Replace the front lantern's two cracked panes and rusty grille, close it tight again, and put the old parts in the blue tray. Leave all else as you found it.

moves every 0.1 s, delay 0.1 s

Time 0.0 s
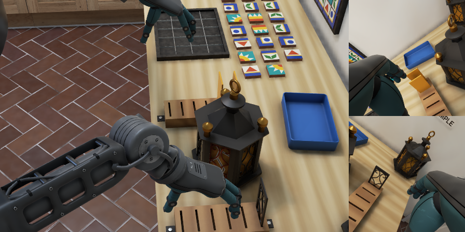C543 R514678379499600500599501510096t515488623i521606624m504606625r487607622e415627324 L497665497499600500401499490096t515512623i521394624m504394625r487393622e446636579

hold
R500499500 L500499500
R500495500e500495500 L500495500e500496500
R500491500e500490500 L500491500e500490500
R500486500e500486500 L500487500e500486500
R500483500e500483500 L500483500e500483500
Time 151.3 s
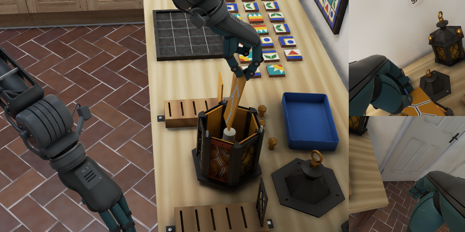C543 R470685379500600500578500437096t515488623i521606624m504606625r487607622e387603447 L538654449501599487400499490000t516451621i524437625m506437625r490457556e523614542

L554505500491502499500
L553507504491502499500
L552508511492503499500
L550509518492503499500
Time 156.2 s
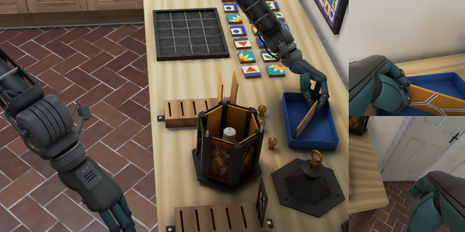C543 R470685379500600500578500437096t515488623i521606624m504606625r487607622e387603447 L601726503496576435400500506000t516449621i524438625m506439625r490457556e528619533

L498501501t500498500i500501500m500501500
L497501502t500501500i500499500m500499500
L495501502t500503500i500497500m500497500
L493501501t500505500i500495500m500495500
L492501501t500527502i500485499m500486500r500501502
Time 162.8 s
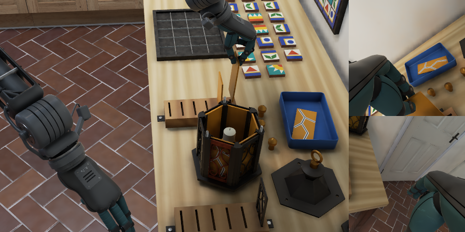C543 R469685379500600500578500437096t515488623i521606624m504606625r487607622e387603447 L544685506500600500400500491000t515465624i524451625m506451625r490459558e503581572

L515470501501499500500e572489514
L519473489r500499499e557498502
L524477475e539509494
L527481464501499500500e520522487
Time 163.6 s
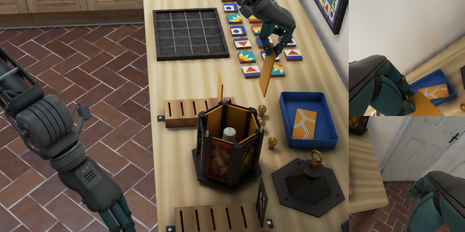C543 R470685379500600500578500437096t515488623i521606624m504606625r487607622e387603447 L565666483500600503401500490000t515465624i524451625m506451625r490458556e536594567

L519489451501500500500
L510488452e484541454
L497487455500499500500e461537453
L482487461500499500500e452528456
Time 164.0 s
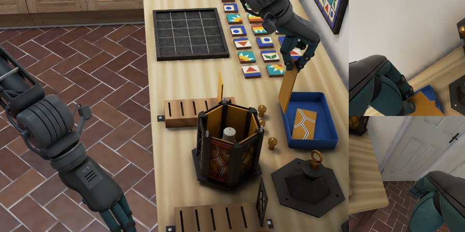C543 R470685379500600500578500437096t515488623i521606624m504606625r487607622e387603447 L571662464500600504401500489000t515465624i524451625m506451625r490458556e535607553

L469486470e462516466
L458487479501500500500
L452488487
L447490491501499500500
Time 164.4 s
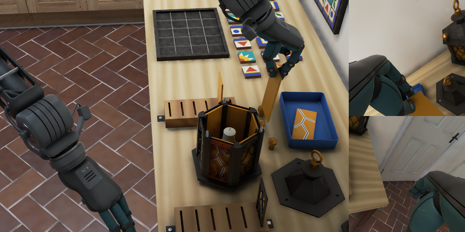C543 R470685379500600500578500437096t515488623i521606624m504606625r487607622e387603447 L556656453500600505401500489000t515465624i524451625m506451625r490458556e518616538

L446493494e470496494
L447498496e469493496
L451503497501500501500e475494497
L459508497e483495496
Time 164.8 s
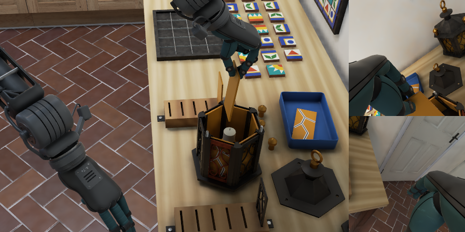C543 R470685379500600500578500437096t515488623i521606624m504606625r487607622e387603447 L530654450499600506401500488000t515465624i524451625m506451625r490458556e504614535

L470511497
L480512499500499500500
L489510500
L496507500
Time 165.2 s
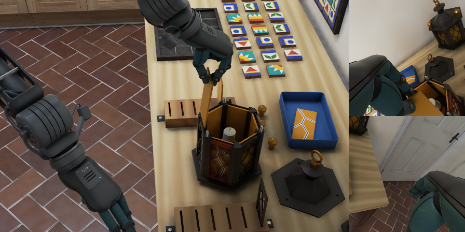C543 R470685379500600500578500437096t515488623i521606624m504606625r487607622e387603447 L521658449500600506401500487000t515465624i524451625m506451625r490458556e501613534

L499504500
hold
hold
hold
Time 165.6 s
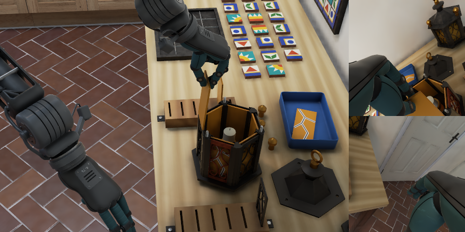C543 R470685379500600500578500437096t515488623i521606624m504606625r487607622e387603447 L520660449499600506401500487000t515465624i524451625m506451625r490458556e500613534

hold
hold
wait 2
L501501500
L501502501
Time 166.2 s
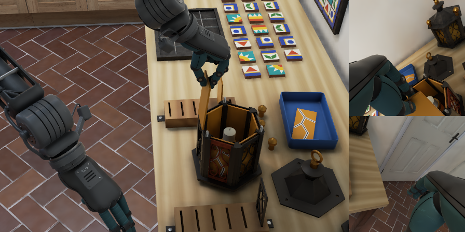C543 R470685379500600500578500437096t515488623i521606624m504606625r487607622e387603447 L520660449499600506401500487000t515465624i524451625m506451625r490458556e500613534

L502502501501501499500
L502503501501501498500
L502503501500501497500
L501503501500501497500
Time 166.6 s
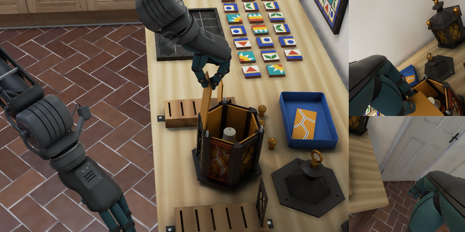C543 R470685379500600500578500437096t515488623i521606624m504606625r487607622e387603447 L521661450501600507401502488000t515465624i524451625m506451625r490458556e501613534

L500503501
L500502500500500498500
L500502500i497508497m500507497r500499500
L500503500
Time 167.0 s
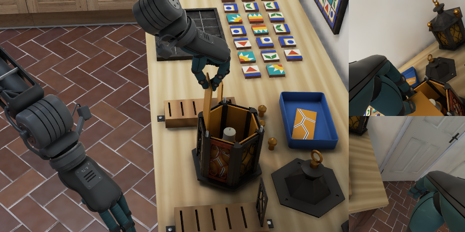C543 R470685379500600500578500437096t515488623i521606624m504606625r487607622e387603447 L522662450505600507401506489000t515465624i524451625m506451625r490458556e502613535

L500503498
L500502496
L500502496
L500500500
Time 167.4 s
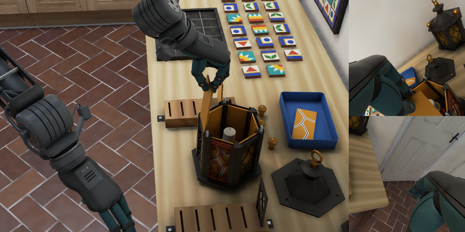C543 R470685379500600500578500437096t515488623i521606624m504606625r487607622e387603447 L522663449505600507401506489000t515465624i522451625m507451625r490457556e501613534

hold
hold
hold
hold
hold
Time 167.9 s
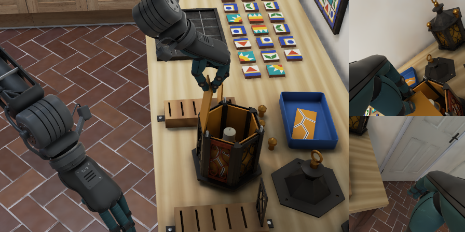C543 R470685379500600500578500437096t515488623i521606624m504606625r487607622e387603447 L522663449505600507401506489000t515465624i522451625m507451626r490457556e501613534

L500497499
L500494499
L500493499
L500494500
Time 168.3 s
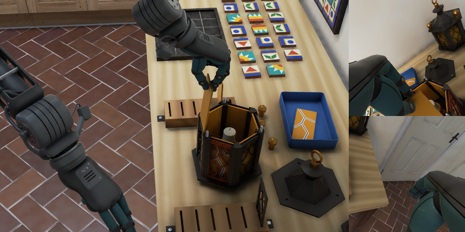C543 R470685379500600500578500437096t515488623i521606624m504606625r487607622e387603447 L522662449505600507401506489000t515465624i522451625m507451626r490457556e501613533

L500496500t501485495m499508495
L500498500
hold
hold
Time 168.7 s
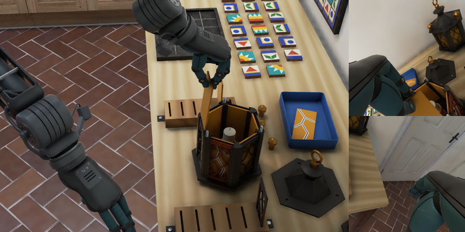C543 R470685379500600500578500437096t515488623i521606624m504606625r487607622e387603447 L522660449505600507401506489000t515465624i522451625m508451625r490457556e501613533

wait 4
L500501501500500499500
L500503502499500497500
L499504503499501497500
L499504502499501497500
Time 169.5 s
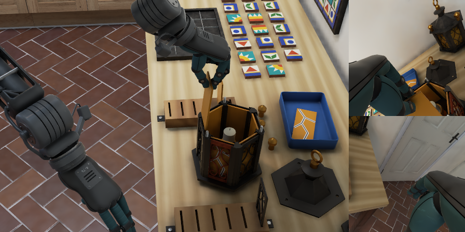C543 R470685379500600500578500437096t515488623i521606624m504606625r487607622e387603447 L522661449507600506401508489000t515465624i522451625m508451625r490457556e501613534

L499503501499500497500
L500503500i499507497m497508495
L500504500
L500503499
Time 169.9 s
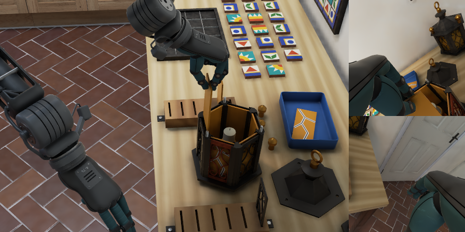C543 R470685379500600500578500437096t515488623i521606624m504606625r487607622e387603447 L522663450511599505401511489000t515465624i523451625m506451625r490457556e502613535

L500502497i499506497m500507496
L501502496
L501503498
L500503500
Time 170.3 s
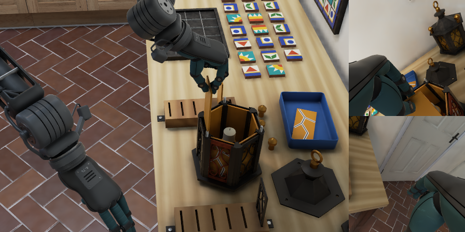C543 R470685379500600500578500437096t515488623i521606624m504606625r487607622e387603447 L522664449511599505401511489000t515465624i524451625m507451625r490457556e502613534

L500503500
L500503500
hold
hold
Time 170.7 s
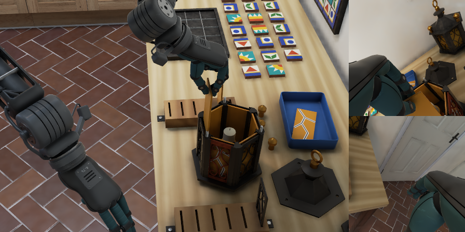C543 R470685379500600500578500437096t515488623i521606624m504606625r487607622e387603447 L522665449511599505401511489000t515465624i524451625m507451625r490457556e502613534

Lt502484495i498506498m498509495
hold
L500501501499500500500
L499503503498500500500t502485495m499508496
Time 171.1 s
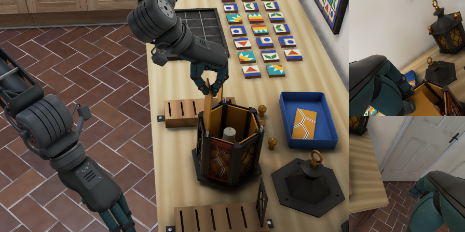C543 R470685379500600500578500437096t515488623i521606624m504606625r487607622e387603447 L522665449511599505401511489000t515465624i525450625m506451625r490457556e502613534

L499506505496500499500
L499507507495500499500
L499510507496500500500
L500513503498500500500i497507497m501507496
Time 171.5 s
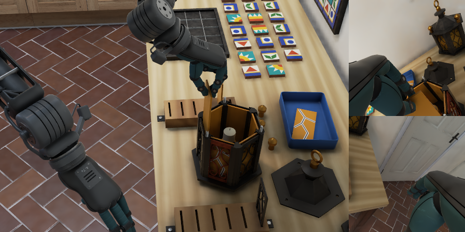C543 R470685379500600500578500437096t515488623i521606624m504606625r487607622e387603447 L521667451511599500401511488000t515465624i525450625m505451625r490457556e503612537

L500518501
L500524500
L500529500m498508495
L500531500
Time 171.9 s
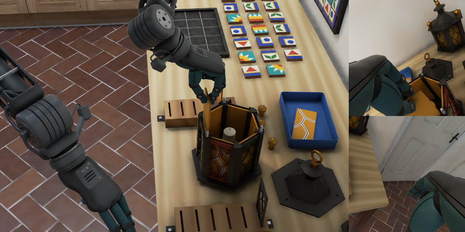C543 R470685379500600500578500437096t515488623i521606624m504606625r487607622e387603447 L521675452511599499401511488000t516465624i524450625m507451625r490457556e504613537

L500530500e506505493
L499527500m500507496
L499521499
L498513500
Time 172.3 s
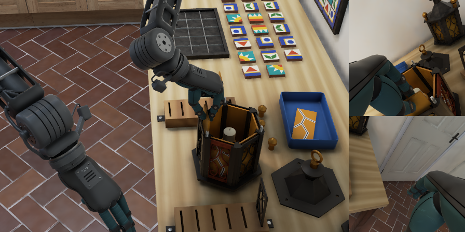C543 R470685379500600500578500437096t515488623i521606624m504606625r487607622e387603447 L521688451512599499401511488000t515465624i524451625m505451625r490457556e506615534

L499507500
L499503500
hold
hold
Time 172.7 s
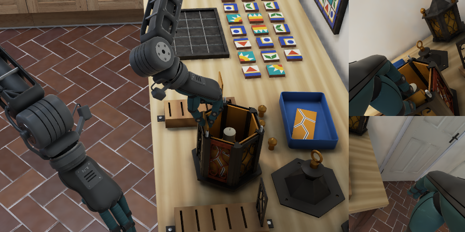C543 R470685379500600500578500437096t515488623i521606624m504606625r487607622e387603447 L521692451512599499401511488000t515464624i524450625m506450625r490457556e506615533

Lt499508500i500501500m500501500
Lt500508500i500501500m500501500
Lt500509501i500501500
Lt499510500m500501499
Lt499507500
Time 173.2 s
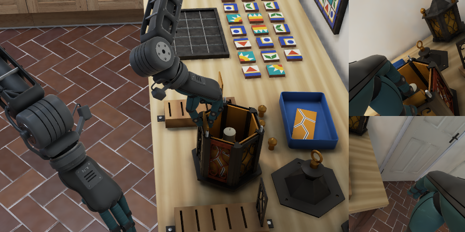C543 R470685379500600500578500437096t515488623i521606624m504606625r487607622e387603447 L521692451512599498401511488008t515473624i524449626m506450626r490457556e506615533

Lt499503499
hold
Lt500499500
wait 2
L499502500
L499505500
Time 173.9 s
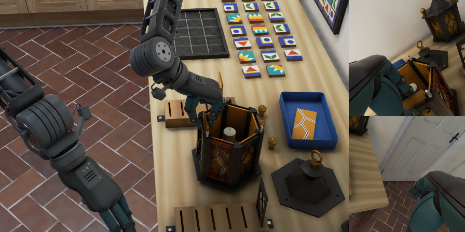C543 R470685379500600500578500437096t515488623i521606624m504606625r487607622e387603447 L521692451512599498401511488012t514477624i524449626m506449626r490457556e506615533

L499508500
L499509500
L499510499
L499510499
